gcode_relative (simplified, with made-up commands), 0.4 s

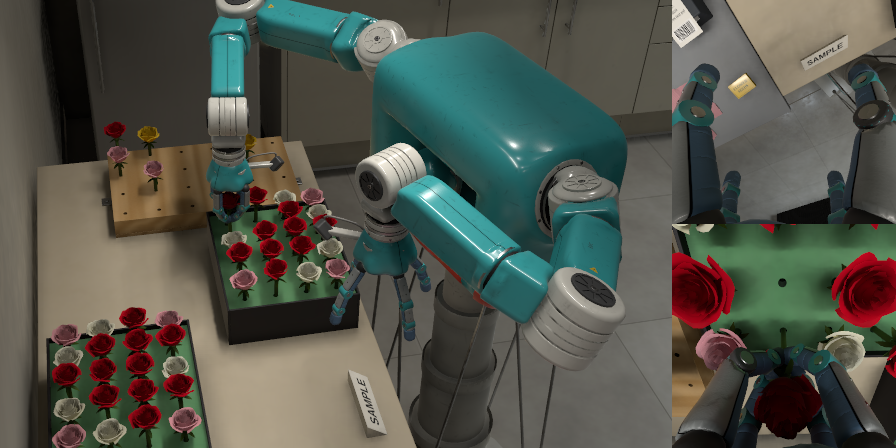R 346 -303 98, 1 1 -100, 88 47 1, 1, tips 0 -6 122, 5 0 123, 0 9 123, -8 0 123. L 349 228 305, 0 0 -100, 0 -100 0, 126, tips 0 73 123, 73 0 123, 0 -73 123, -73 0 123. Base. Camera 951 1118 1259, -40 -68 -61, -87 49 3

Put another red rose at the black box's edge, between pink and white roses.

T1 G91 G1 X-3.0 Y0.0 Z-26.4 A-0.2 B0.4 C0.1 S0.0
T1 M100 (index) -0.3 1.0 0.9
